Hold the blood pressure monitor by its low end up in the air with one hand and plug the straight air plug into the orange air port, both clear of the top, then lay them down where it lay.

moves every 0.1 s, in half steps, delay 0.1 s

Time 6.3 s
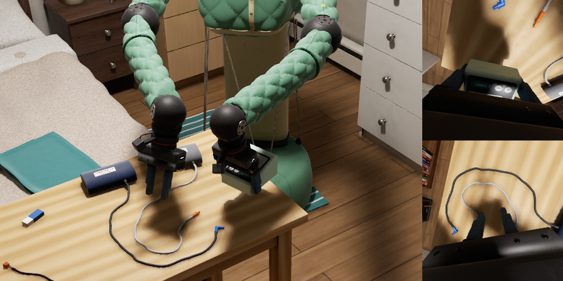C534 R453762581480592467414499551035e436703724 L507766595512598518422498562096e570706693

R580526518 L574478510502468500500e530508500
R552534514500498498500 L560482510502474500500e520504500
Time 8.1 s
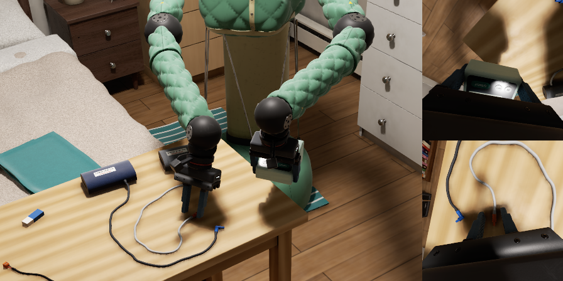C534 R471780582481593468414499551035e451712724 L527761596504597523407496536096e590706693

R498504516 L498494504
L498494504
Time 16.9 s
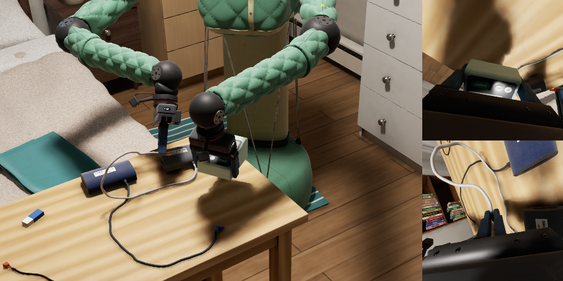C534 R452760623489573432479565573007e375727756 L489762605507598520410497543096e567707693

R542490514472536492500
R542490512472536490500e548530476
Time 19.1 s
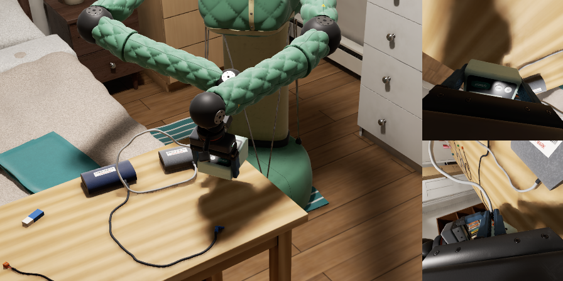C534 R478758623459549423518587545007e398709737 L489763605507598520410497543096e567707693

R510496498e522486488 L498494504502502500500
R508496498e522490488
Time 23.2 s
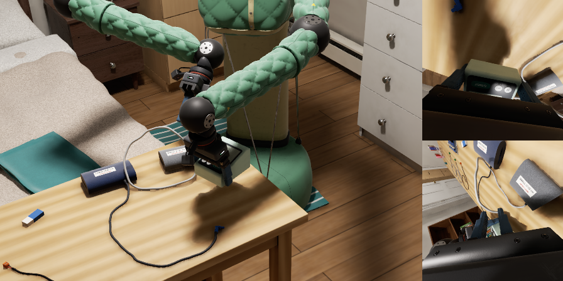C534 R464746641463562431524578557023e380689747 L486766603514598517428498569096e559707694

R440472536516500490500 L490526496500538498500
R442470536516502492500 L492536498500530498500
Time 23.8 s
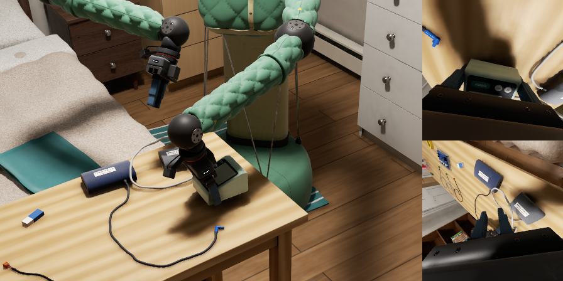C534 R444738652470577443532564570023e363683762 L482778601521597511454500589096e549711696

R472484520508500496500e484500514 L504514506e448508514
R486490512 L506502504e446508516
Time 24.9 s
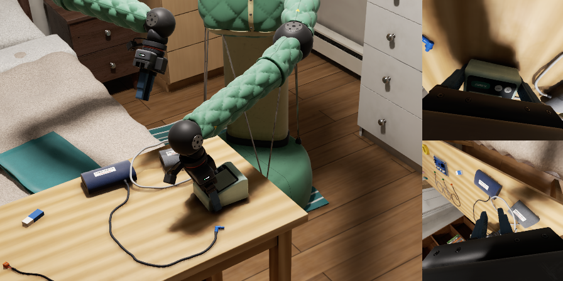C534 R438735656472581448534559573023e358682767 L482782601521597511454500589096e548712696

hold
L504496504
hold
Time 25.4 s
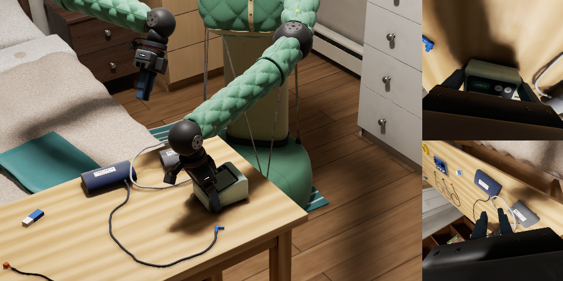C534 R438735655472581448534559574023e358682767 L482782601521597511454500589096e548712696

L504498504500500500514
hold
hold
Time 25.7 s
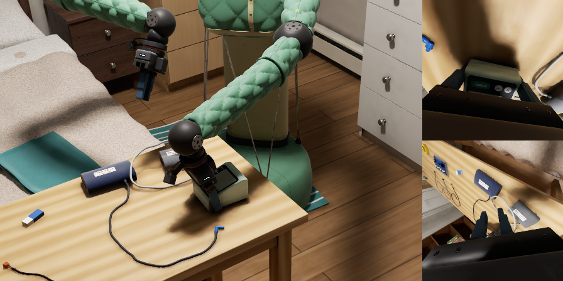C534 R438735656472581448534559574023e358682767 L482782601521597511454500589096e548712696

L504498506
L502494506
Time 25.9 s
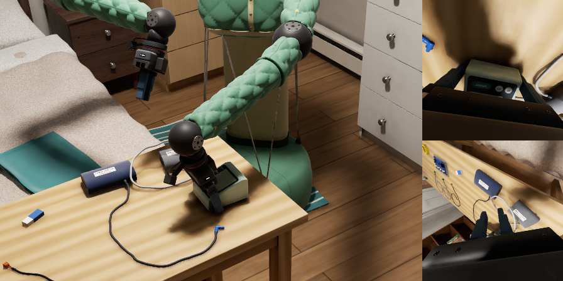C534 R438735655472581448534559574023e358682767 L482782601521597511454500589110e548712696

L504480506
L504466508
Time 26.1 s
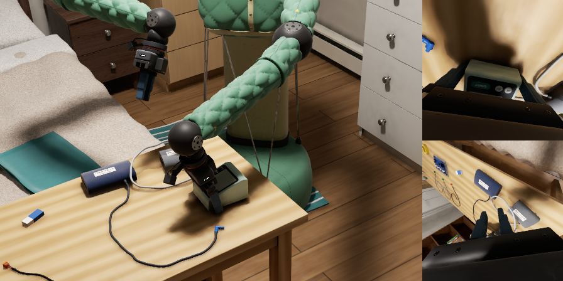C534 R438735655472581448534559574023e358682767 L482782601521597511454500589110e548712696

L504452506
L502442506
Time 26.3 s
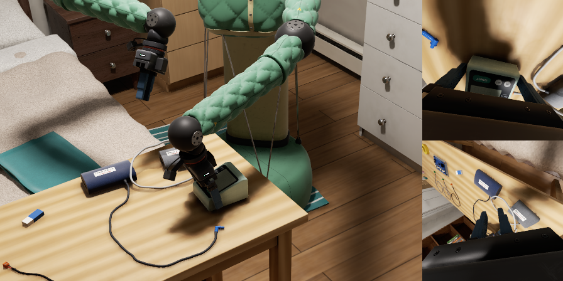C534 R438735655472581448534559574023e358682767 L482778601521597511454500589110e550711696

L506428508
L512416512
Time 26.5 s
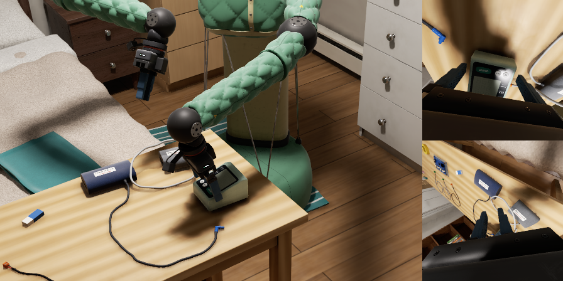C534 R438735656472581448534559573023e358682767 L483771601521597511454500589110e551708695

L530414526e534468494
L548422540e568472492
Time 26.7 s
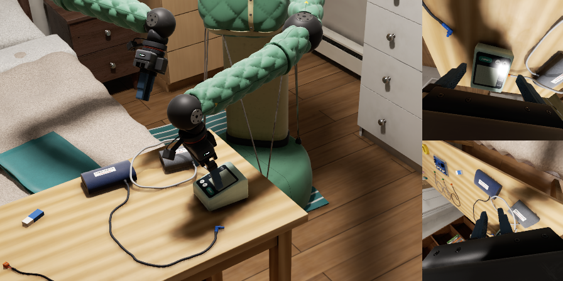C534 R438735655472581448534559574023e358682767 L484762603521597510454500589110e555704694

L558432546
R504498502 L556442548
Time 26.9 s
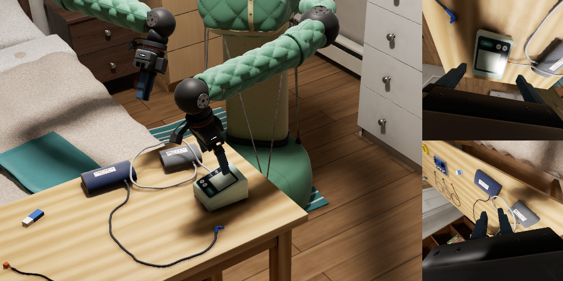C534 R438735656472581448534559574023e358681767 L490754607521597510455501589110e566700693

L546456542
L534464532
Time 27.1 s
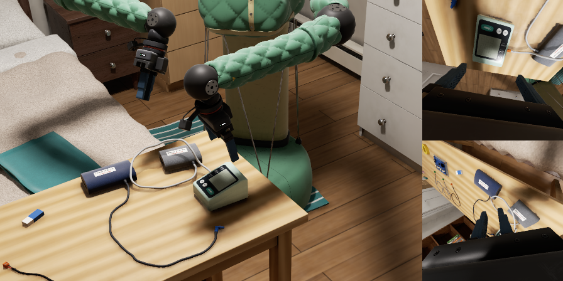C534 R438735656472581448534559573023e358681767 L495748612521597510455501589110e577699692

R500496502 L518482518
L506494506500500500500
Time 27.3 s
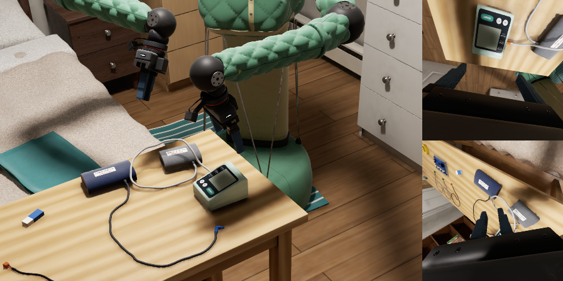C534 R438735656472581448534559574023e358682767 L498745615521597510454500589110e583698692

hold
hold
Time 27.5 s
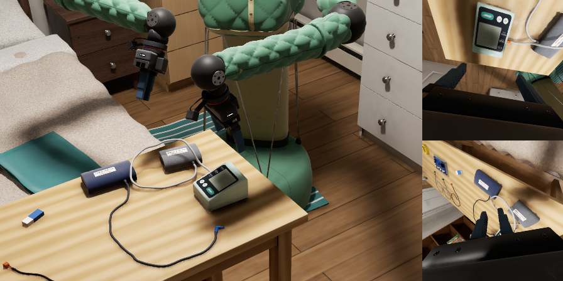C534 R438735656472581448534559574023e358681767 L499745615521597510455501589110e584698692

L502496504
R502496502
L502496502
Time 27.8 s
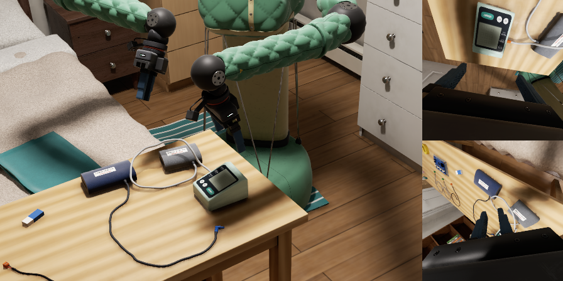C534 R438735656472581448534559574023e358681767 L499745615521597510455500589110e584698692

hold
R502498502 L502498502
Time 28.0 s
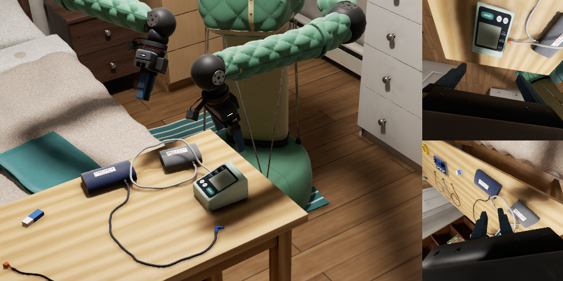C534 R438735655472581448534559573023e358681767 L499745615521597510455500589110e584698692

hold
hold
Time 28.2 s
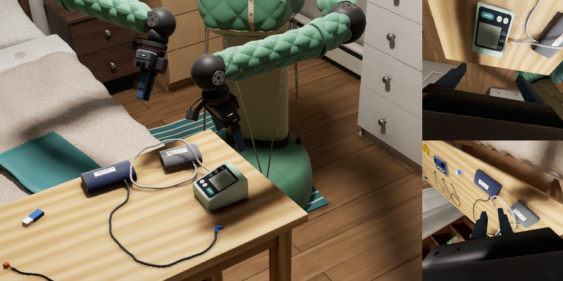C534 R438735655472581448534559573023e358681767 L499745615521597510455500589110e584698692

hold
hold
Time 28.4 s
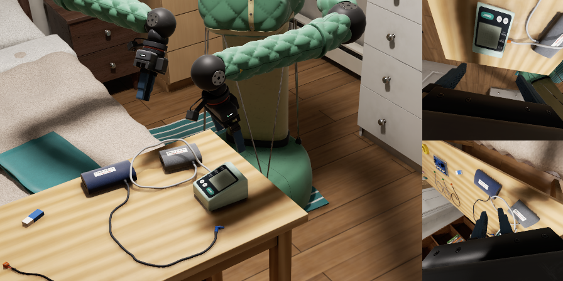C534 R438735655472581448534559574023e358682767 L499745615521597510455500589110e584698692

hold
hold
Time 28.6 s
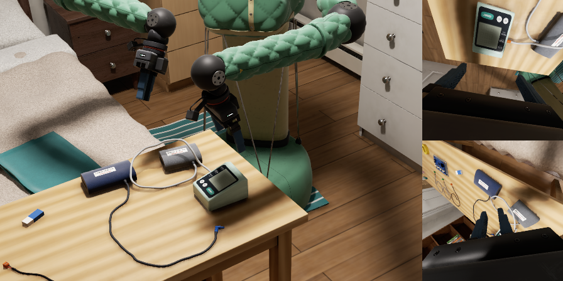C534 R438735656472581448534559574023e358682767 L499745615521597510455500589110e584698692

done
